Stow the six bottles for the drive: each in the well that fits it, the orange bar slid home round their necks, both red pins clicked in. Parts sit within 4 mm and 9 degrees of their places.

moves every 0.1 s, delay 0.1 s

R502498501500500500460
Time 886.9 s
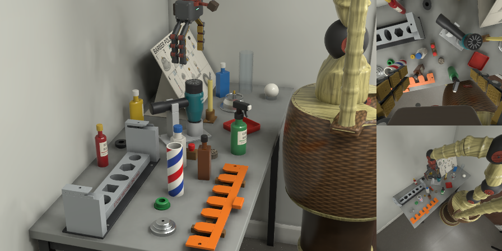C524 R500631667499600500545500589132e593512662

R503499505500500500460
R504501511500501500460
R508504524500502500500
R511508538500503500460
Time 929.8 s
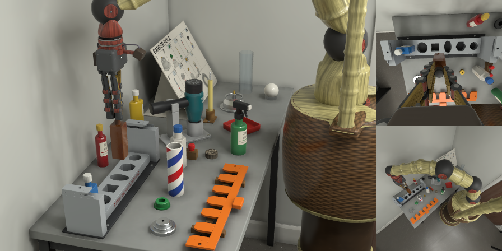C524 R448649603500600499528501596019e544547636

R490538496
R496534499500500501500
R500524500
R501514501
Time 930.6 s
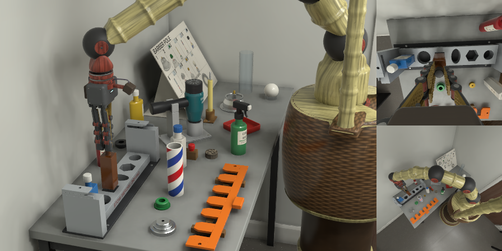C524 R441669601499600499529502596019e535559633

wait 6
R502498501500501500500
R501500501
R501503501
R501504501
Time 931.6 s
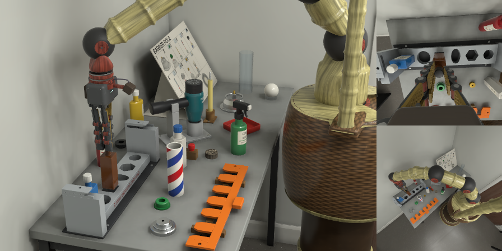C524 R441669601499600499530502595019e535559633

R502504501
R502503501
R502503500
R501503500
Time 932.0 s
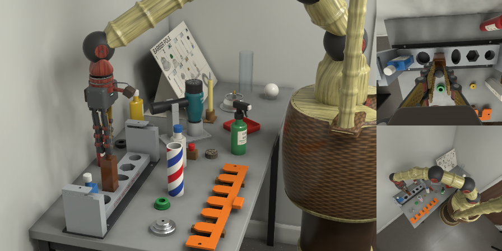C524 R441672601499600499530502595019e534560633

R502504500
R502504501
R502504501
R501504501
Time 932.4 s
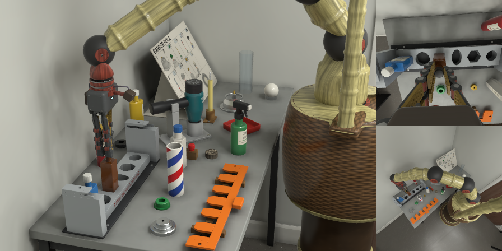C524 R441674601499600499530502595019e534561632

R501504500
R502504500
R502503500
R502502501
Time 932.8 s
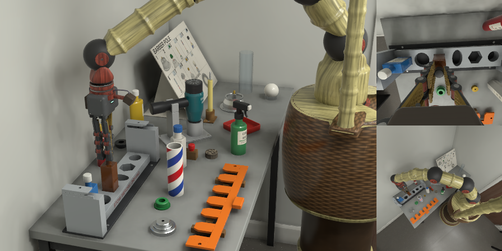C524 R441677601499600499530501595019e533563632

hold
Re492505497
hold
hold
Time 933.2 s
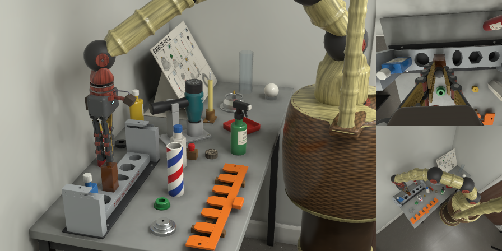C524 R441677601499600499530502595019e533563632

R502498500
hold
hold
R502498501
R502497501
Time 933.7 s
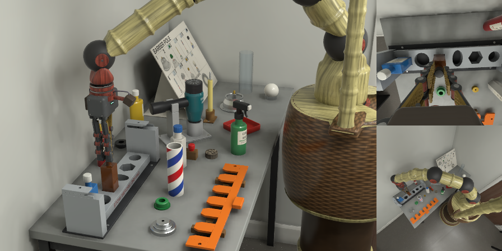C524 R441677601499600499530501595019e533563632

hold
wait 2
R502497500500500500511
R502498500
hold
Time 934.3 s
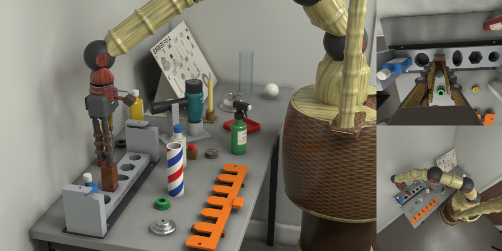C524 R441677601499600499530502595019e533562632

hold
hold
R501498501
hold
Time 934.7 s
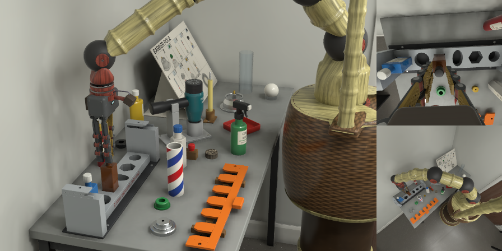C524 R441677601499600499530502595030e533563632

R501495501
R502490501500500500521
R502481503
R501473506500499500500
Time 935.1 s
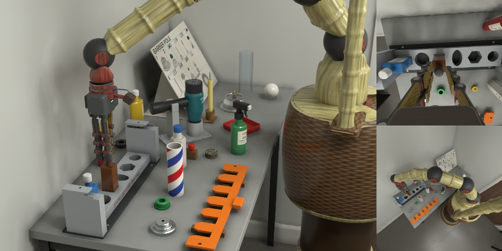C524 R441675601499600499530501595030e533562632

R497471517500496501500
R494476530500492501500
R491485543501488501500
R489491551501485501500
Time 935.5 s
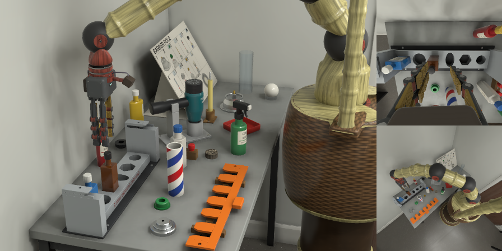C524 R439666609498600499523502597051e535557636

R489498554501483502500
R490500554501482503500
R490501552501483503500
R490501551501484503500
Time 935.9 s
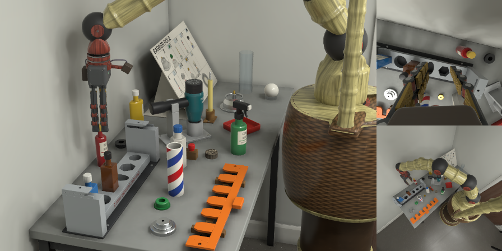C524 R434666631495600499499501600051e534555646

R490503547500486502500
R492504540500489502500
R495504528501493501500
R498504515501497501500
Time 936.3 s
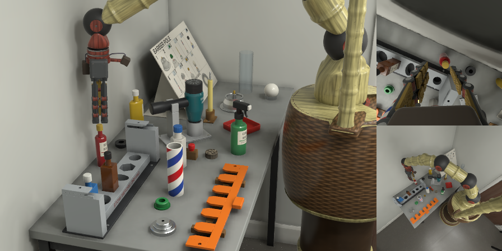C524 R430667647493600498482501598051e532557655

R501504505
R502501502
hold
hold
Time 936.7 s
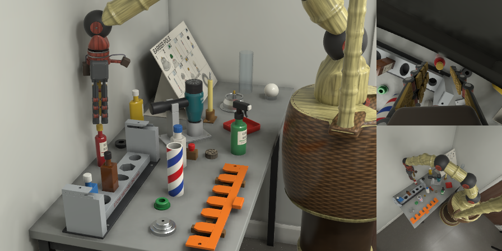C524 R430669651493600498480500598051e531558656

hold
R501503500500500501482
R500508500
R501515500500500502500
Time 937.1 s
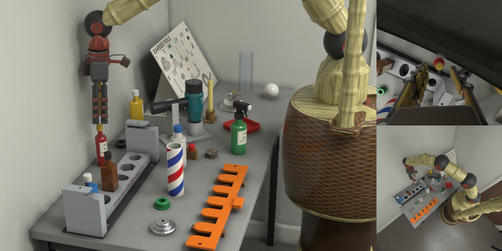C524 R429669651492600499480500598051e531558656

R500517500
R501515500
R501509500499499501500
R502503501
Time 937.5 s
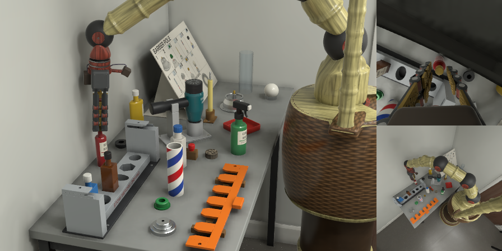C524 R429677651491600499480500598033e530560656

hold
hold
R501497500500500500467
hold
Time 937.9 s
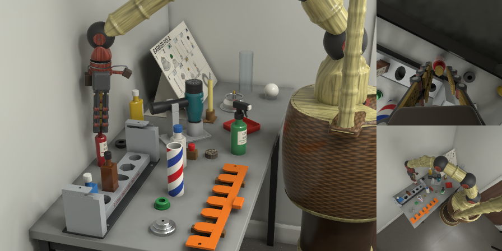C524 R429678651490600498479500598033e530561657

hold
hold
hold
hold
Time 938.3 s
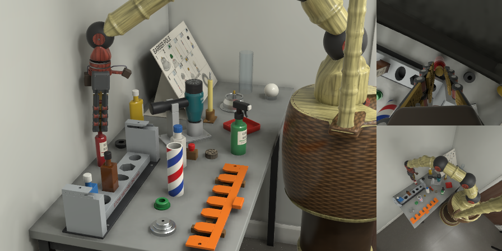C524 R429678651491600498479500598019e530561657

hold
hold
hold
hold
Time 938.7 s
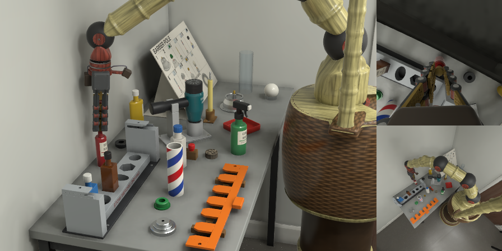C524 R429678651491600498479500598018e530561657

R503491500500501500500
R506483500500502500500
R512469499500505501500
R519459498500508500500
